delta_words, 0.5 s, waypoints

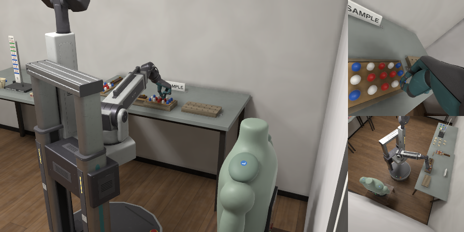R -46 811 2163, 0 100 0, 93 0 38, 0, tips 15 40 122, 21 51 120, 6 37 86, -9 31 79, -18 32 70. Base. Camera 1673, 1 40 92, 100 -2 0

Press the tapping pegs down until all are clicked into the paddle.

R left 10 down 12 away 6 tipaway 0t500505499i500500500m500500500r500500499l500500501 B500500500
